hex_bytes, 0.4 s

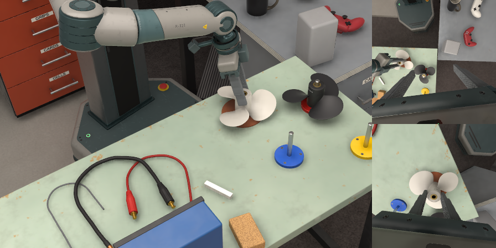R 86 1117 1195, 23 97 -3, 14 0 99, 44. L 276 853 1367, 0 100 0, 74 0 67, 128. Camera 1986, -4 71 70, 100 6 0

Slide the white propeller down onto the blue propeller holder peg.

79D7FE650800800800BB78007FF800800800800000
